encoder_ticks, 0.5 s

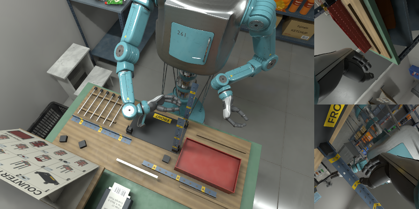R joints 53 8 -64 44 -45 99 -27, 391 51 1021, -11 99 8, -98 -10 -15, 16, tips 16 31 124, 24 62 125, 7 62 125. L joints -16 29 -32 125 -61 -86 -8, 310 363 961, 14 97 -19, -96 18 23, 16, tips 15 -31 125, 23 -63 126, 6 -62 125. Torso joints 417. Base. Camera 830 146 1785, -46 -21 -86, -40 92 -1
2654,2137,1322,2546,1532,3178,1746,16,16,31,124,24,62,125,7,62,125,1861,2374,1689,3465,1352,1072,1961,16,15,-31,125,23,-63,126,6,-62,125,417,0,0,2048

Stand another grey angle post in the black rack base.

2654,2137,1322,2546,1532,3177,1746,17,16,31,124,24,61,125,7,62,125,1861,2374,1690,3465,1353,1072,1961,16,15,-32,125,23,-63,126,6,-62,125,417,-4,39,1915
